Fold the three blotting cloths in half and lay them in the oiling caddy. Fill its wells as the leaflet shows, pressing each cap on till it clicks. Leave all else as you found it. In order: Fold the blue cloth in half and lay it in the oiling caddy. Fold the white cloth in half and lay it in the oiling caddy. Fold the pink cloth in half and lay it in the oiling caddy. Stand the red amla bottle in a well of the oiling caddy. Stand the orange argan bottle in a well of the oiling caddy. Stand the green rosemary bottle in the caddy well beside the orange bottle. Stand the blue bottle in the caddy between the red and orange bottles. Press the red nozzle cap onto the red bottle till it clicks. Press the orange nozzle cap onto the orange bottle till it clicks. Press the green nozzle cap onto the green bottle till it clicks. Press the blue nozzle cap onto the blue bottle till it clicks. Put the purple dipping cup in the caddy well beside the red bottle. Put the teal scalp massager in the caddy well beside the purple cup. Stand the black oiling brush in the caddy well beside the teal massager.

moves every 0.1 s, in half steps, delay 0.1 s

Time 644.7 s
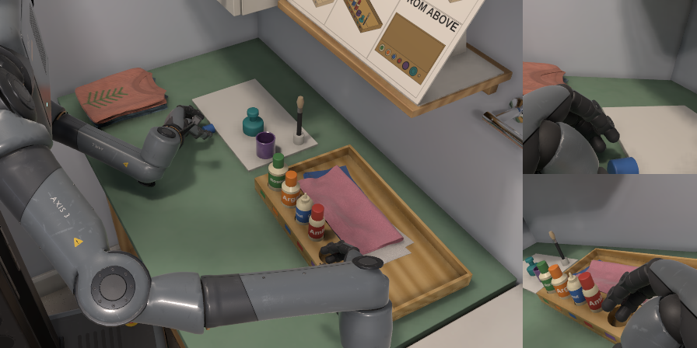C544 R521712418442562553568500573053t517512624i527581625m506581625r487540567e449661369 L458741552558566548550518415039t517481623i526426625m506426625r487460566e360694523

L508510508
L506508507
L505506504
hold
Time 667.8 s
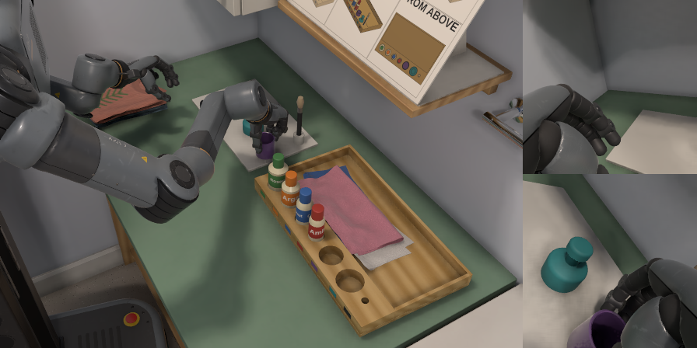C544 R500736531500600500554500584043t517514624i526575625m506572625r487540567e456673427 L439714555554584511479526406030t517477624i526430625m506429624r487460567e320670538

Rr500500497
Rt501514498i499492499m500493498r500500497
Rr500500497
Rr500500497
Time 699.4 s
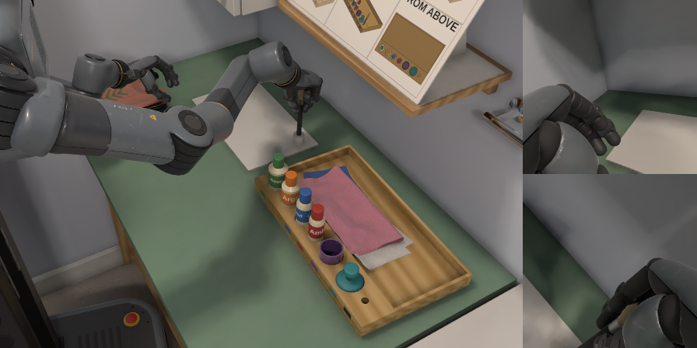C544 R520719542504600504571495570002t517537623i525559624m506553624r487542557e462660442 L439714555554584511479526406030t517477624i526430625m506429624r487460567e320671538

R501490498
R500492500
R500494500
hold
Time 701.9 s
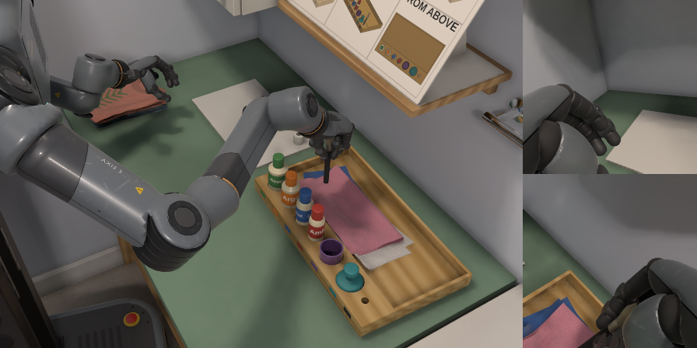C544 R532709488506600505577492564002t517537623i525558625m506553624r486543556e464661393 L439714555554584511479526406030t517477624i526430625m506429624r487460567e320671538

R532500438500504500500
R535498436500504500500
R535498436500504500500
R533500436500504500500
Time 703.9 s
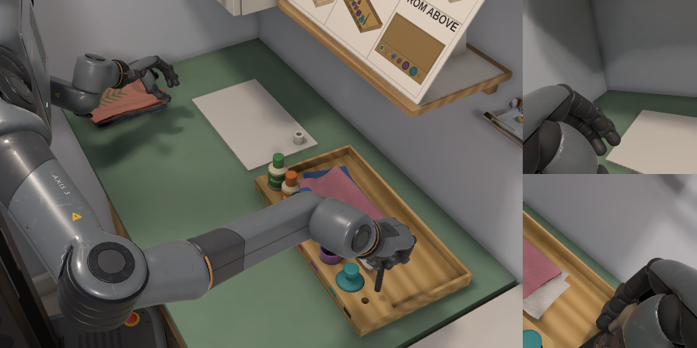C544 R548711419508599506584490553002t516537623i524558625m506553624r486543556e449644359 L439714555554584511479526406030t517477624i526430625m506429624r487460567e320670538

R487518495
R496512498
Rt502508498i499492497m500498500
hold
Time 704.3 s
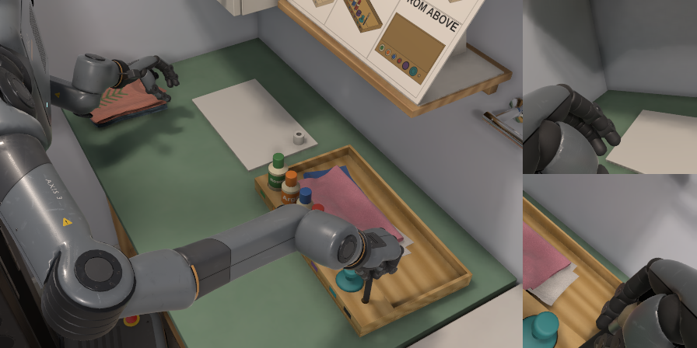C544 R544714417508599506584490553002t516537623i524558625m506553624r486543556e446645357 L439714555554584511479526406030t517477624i526430625m506429624r487460567e320670538

R498498499
hold
R500502500501500503500
R502504501
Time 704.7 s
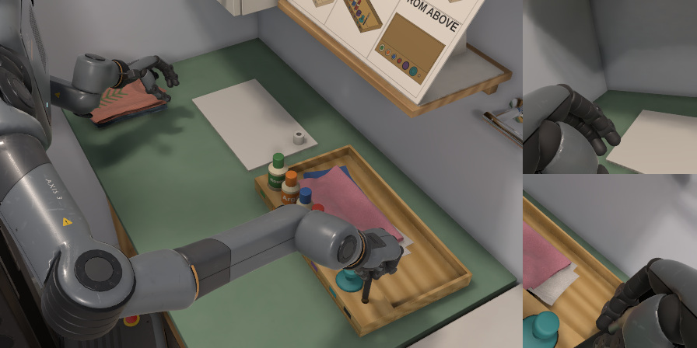C544 R544714417508599506584490553002t517537624i524558624m506553625r486543556e446645357 L439714555554584511479526406030t517477624i526430625m506429624r487460567e320670538

R502504501
R500506500501500503500
R500508500
R500510500
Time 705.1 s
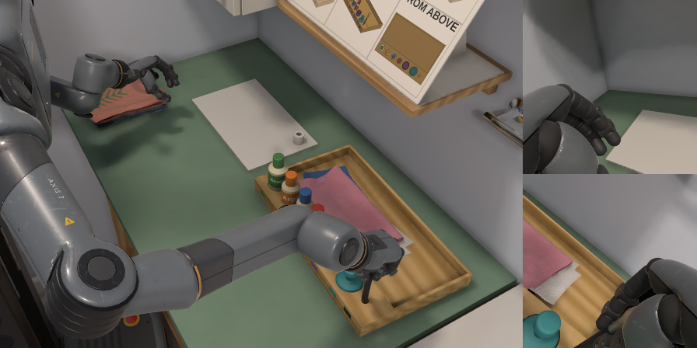C544 R544716417506600507584491553002t517537624i524558624m506553625r486543556e447645358 L439714555554584511479526406030t517477624i526430625m506429624r487460567e320670538

R499512502
R497516501
R498520499
R499524497t502509497i499494498m500499499
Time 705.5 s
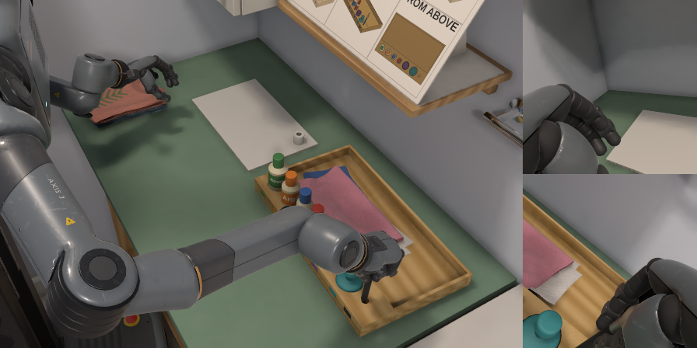C544 R545717417506600508584491553002t517537624i524557624m506553625r486543556e447646358 L439714555554584511479526406030t517477624i526430625m506429624r487460567e320670538

R499524497
R498522499
R496524498
R496526498
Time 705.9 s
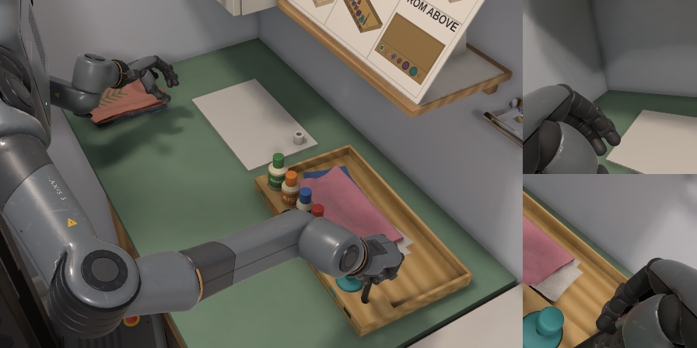C544 R545719417506600508584491553001t517537623i524557624m506553624r486543556e447647359 L439714555554584511479526406030t517477624i526430625m506429624r487460567e320670538

R500520500
R500518500
R498516499
R496518500
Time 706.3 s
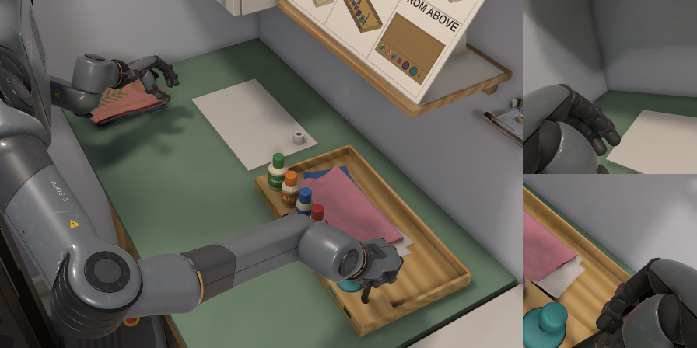C544 R545721417506600508584491553001t517538623i524558624m506553624r486543556e447648360 L439714555554584511479526406030t517477624i526430625m506429624r487460567e320670538

hold
hold
hold
R496512498
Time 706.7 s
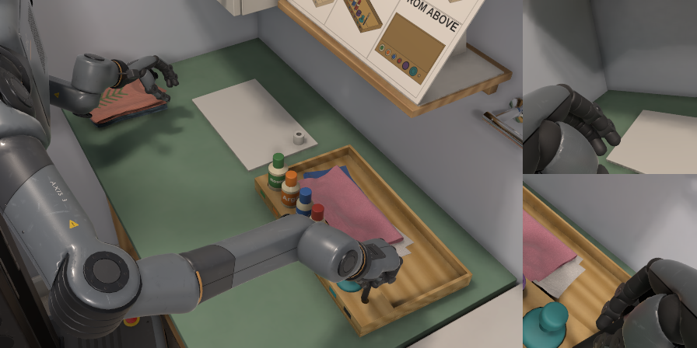C544 R545721417507599508584490553001t518538623i524558624m506553624r486543556e447648360 L439714555554584511479526406030t517477624i526430625m506429624r487460567e320670538

R496508498
R498504499
R498500499
R500498500
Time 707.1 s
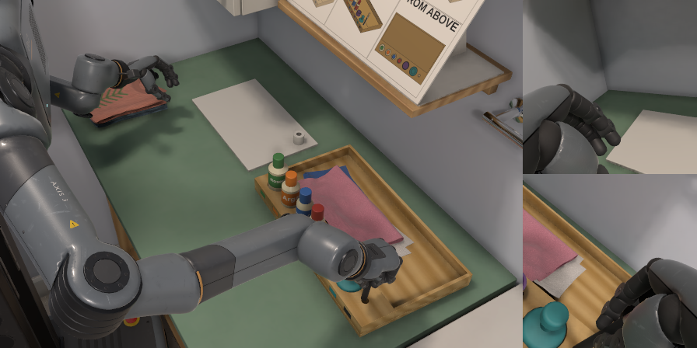C544 R545721417506600507584491553001t518538623i524558624m506553624r486543556e447648359 L439714555554584511479526406030t517477624i526430625m506429624r487460567e320670538

R500496500
R500494500
R500492500
hold
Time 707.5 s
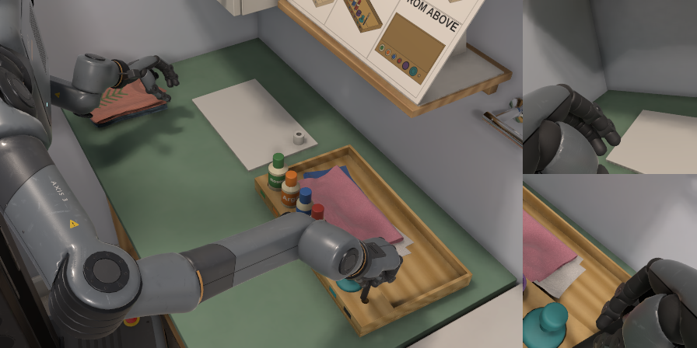C544 R544720417505600507584492553001t518538623i524558624m506554624r486543556e447647359 L439714555554584511479526406030t517477624i526430625m506429624r487460567e320670538

hold
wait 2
R499500502499500497500
R499500502497500497500
R497502501497500497500t500508498
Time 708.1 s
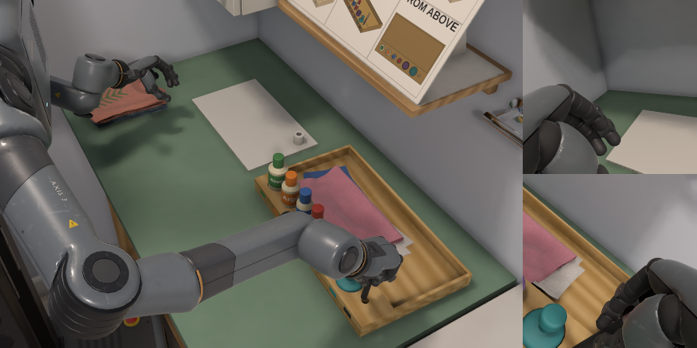C544 R545720417506600507584491553001t518538623i524558624m506554624r486543556e447647359 L439714555554584511479526406030t517477624i526430625m506429624r487460567e320670538

R497502501495500496500
R497502501495500496500
R499502502495500496500
R499502502495500496500
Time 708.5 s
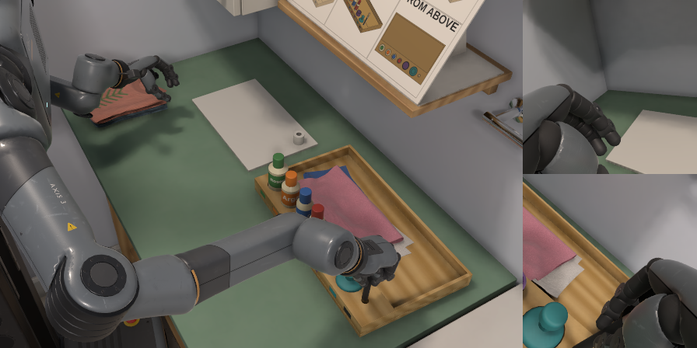C544 R544720417509600504584490554002t517538623i524558624m506554624r486543556e446649359 L439714555554584511479526406030t517477624i526430625m506429624r487460567e320670538

R497502501495500496500
R497502501495500496500
hold
R500500500498500499500
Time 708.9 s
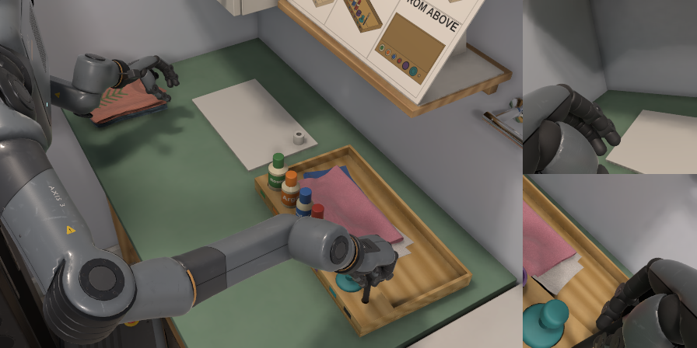C544 R544720417512599500584490554002t517538623i524558624m506554624r486543556e445650359 L439714555554584511479526406030t517477624i526430625m506429624r487460567e320670538

hold
hold
hold
R498500499
hold
